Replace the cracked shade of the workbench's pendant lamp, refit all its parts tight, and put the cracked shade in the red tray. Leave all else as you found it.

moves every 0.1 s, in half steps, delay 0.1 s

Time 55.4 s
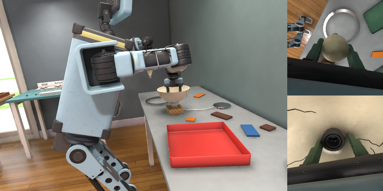C515 R544584529500600500593500462064e542512453 L511542595500600500589500546055e440504622

R500500500502604501500
R500500500502606501500e500492503
R500500500500608500500
R499500502500608500500
R499500502500608500500
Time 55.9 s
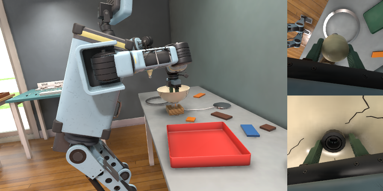C515 R544584529500600500521500402064e542511453 L511542595500600500589500546055e440504622

R498500499500608500500
R500500500500608500500e498488503
R500500500502606501500
R499500502502608501500
R500500500500608500500
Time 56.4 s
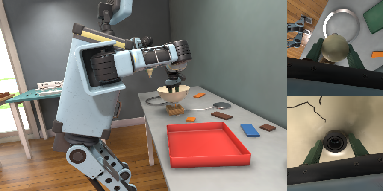C515 R543584529500600500421500439064e542508454 L511542595500600500589500546055e440504622

R499500502500606500500
R499502502500608500500e496486505
R500502500500608500500
R500500500500608500500
R499498502502608501500
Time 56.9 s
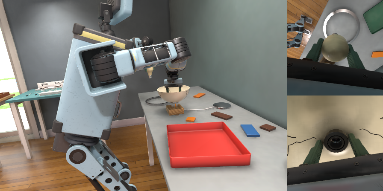C515 R543585529500600500406500535064e541505455 L511542595500600500589500546055e440505622

R500500500502608501500
R500500500500606500500
R497500500500606500500e493482510
R499500502500608500500
R500500500499608502500
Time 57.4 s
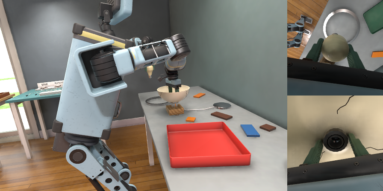C515 R543585529500600500480500598064e540502457 L511542595500600500589500546055e440504622

R500502500500608503500
R500500500502608501500
R500500500500608500500
R499500502500606500500e489478512
R499500502500606500500
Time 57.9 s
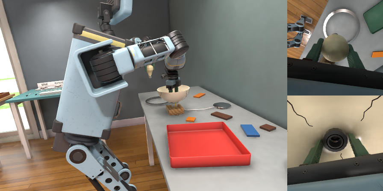C515 R543585529500600500573500568064e538498459 L511542595500600500589500546055e440504622

R499500502499600502500
R500500500499564502500
R500500500500522500500
hold
R500500500500500500485
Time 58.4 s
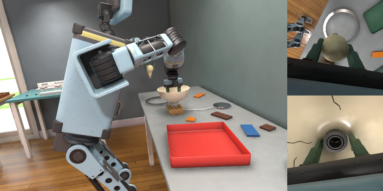C515 R543585529500600500596500526064e536495460 L511542595500600500589500546055e440504622

hold
hold
hold
R498500499500492500500
R498500499500454500493
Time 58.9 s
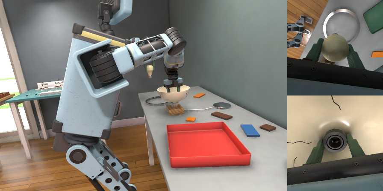C515 R543585529500600500596500528055e537496460 L511542595500600500589500546055e440504622

R498500499500414500504
R500500500500396500500
R501500498500394500500
R501500498501392498500
R501500498501392498500
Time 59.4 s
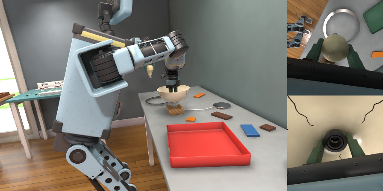C515 R543585529500600500545500589055e538499458 L511542595500600500589500546055e440504622

R501500498501392498500
R501500498501392498500
R501500498501394498500
R501500498501394498500
R501500498501392498500
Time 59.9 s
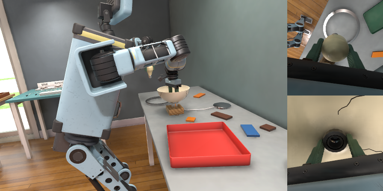C515 R543585529500600500448500585055e540504456 L511542595500600500589500546055e440504622

R501500498501392498500
R501500498500392500500e502504494
R501500498500392500500
R501500498501392498500
R501500498500392500500
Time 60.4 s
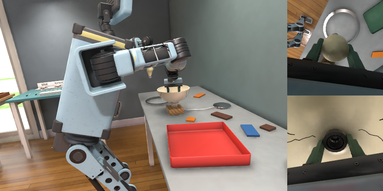C515 R543584530500600500401500490055e541507455 L511542595500600500589500546055e440504622

R501500498498392499500
R501500498501394498500
R501500498501394498500
R501500498500392497500
R501500498501392498500
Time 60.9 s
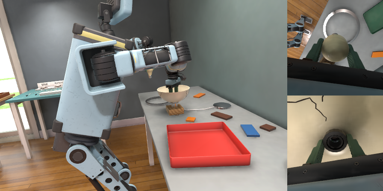C515 R543584530500600500456500410055e542510454 L511542595500600500589500546055e440504622

R501500498501392498500
R500500497501392498500
R500500497501392498500e502498497
R500500497501392498500
R500500497500392500500
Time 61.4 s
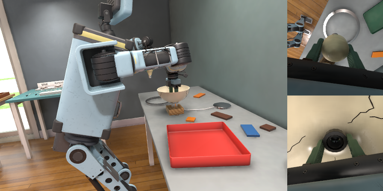C515 R543584530500600500553500415055e542511454 L511542595500600500589500546055e440505622

R501500496500392500500
R501500496500400500500
R501500496500436500500
hold
hold
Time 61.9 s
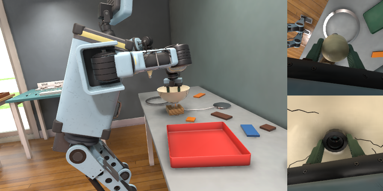C515 R543584530500600500595500468055e542512453 L511542595500600500589500546055e440505622

hold
R501500496500500500510
hold
hold
hold
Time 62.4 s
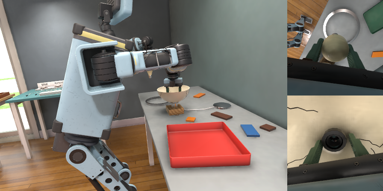C515 R543584529500600500595500469065e542512453 L511542595500600500589500546055e440505622

R499500502500526500500
R499500502500568500500
R500500500500598500500
R500500500500606500500e498490503
R499500502502606501500
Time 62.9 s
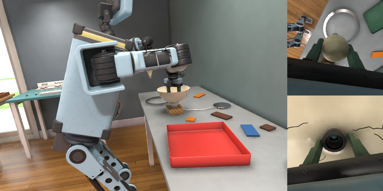C515 R543584529500600500566500424065e542512453 L511542595500600500589500546055e440505622

R500498503502608501500
R500500500500608500500
R500500500500608500500
R500500500502608501500e499488502
R500500500502608501500
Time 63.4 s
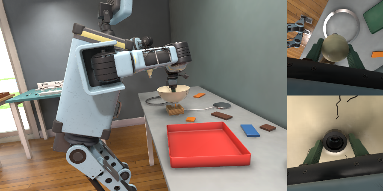C515 R543584529500600500461500408065e542509454 L511542595500600500589500546055e440504622

R500500500500608500500
R499500502499608502500
R499498502500608500500
R500500500500608500500e498486503
R501500498502606501500
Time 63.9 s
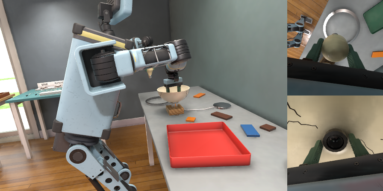C515 R543584530500600500403500475065e541508455 L511542595500600500589500546055e440504622

R500500500502606501500
R500498500500608500500
R499500502500608500500
R499500502500608500500
R500500500500608500500e494484508
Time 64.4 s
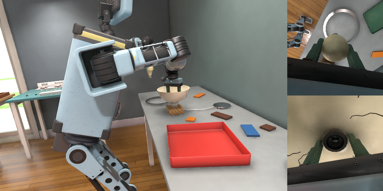C515 R543584530500600500428500569065e541505456 L511542595500600500589500546055e440505622

R500500500500608500500
R500500500502608501500
R500500500502608501500
R502498501500606500500
R499500502499606502500e489480512
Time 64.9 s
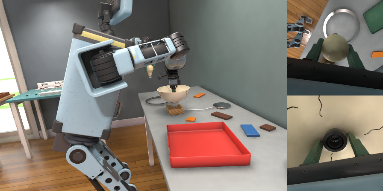C515 R543584530500600500521499598065e540501457 L511542595500600500589500546055e440504622

R499500502499608502500
R500500500500608500500
R500500500500608500500
R500498500502584501500
R500500500502540501500
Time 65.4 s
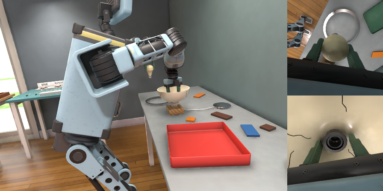C515 R543584530500600500593500536065e537496460 L511542595500600500589500546055e440504622

R500500500
hold
R500500500498500499485
hold
hold
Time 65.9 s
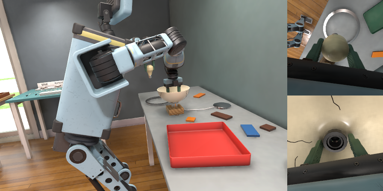C515 R543584530500600500597500526055e536495460 L511542595500600500589500546055e440504622

hold
hold
R500500500500498500493
R500500500500498500504
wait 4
R500500500500456500500
R500500500500410500500
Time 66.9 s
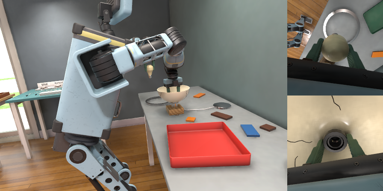C515 R543584530500600500596500527055e536495460 L511542595500600500589500546055e440504622

R500500500500394500500
R501500498500392500500
R503500500500392500500
R503500500500394500500
R503500500501392498500
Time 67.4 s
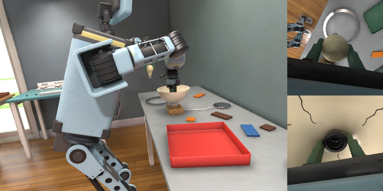C515 R543584530500600500526500597055e539501457 L511542595500600500589500546055e440504622

R503500500501392498500
R503500502501392498500
R503500502501392498500
R503500502501392498500
R503500502501392498500
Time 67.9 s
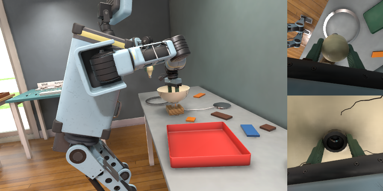C515 R543583529499600500431500573055e541505456 L511542595500600500589500546055e440504622

R503500502501392498500e501504498
R503500502501392498500
R502500504501392498500
R502500504501394498500
R500500503501392498500
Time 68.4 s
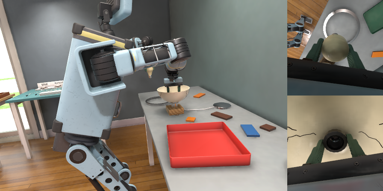C515 R543583529500600499402499480055e541507455 L511542595500600500589500546055e440504622

R500500503501392498500
R500500503501392498500
R500500503503392500500
R499500502503392500500
R499500502501392498500
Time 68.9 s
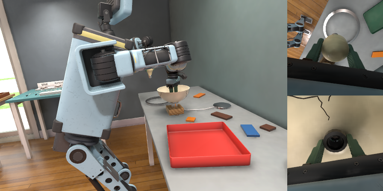C515 R543583530500600499465499406055e542510454 L511542595500600500589500546055e440504622

R499498502501392498500
R500498500502392501500
R500496500502392501500e502498497
R498496499500392500500
R500496500498394499500
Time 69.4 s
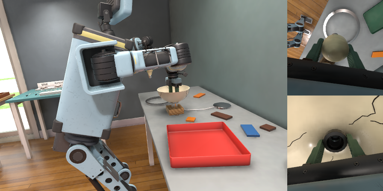C515 R543583530500600500554500416055e542511454 L511542595500600500589500546055e440504622

R500496500500400500500
R500498500500438500500
R501500498500478500500
hold
hold
